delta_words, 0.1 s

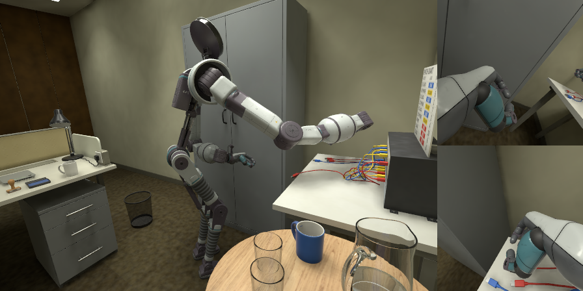R 666 365 1322, -56 78 28, 45 0 89, 7, tips 24 39 133, 26 78 135, 9 54 93. L 211 495 1373, 82 49 -28, -32 -1 -95, 5, tips 24 -40 133, 26 -77 135, 8 -54 93. Base. Camera 1251, -2 24 97, 100 7 0

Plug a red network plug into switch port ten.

R right 8 down 30 near 4 tipnear 1 open 1t500500500i500500500m500500499 L right 0t500500500i499500501m500500500
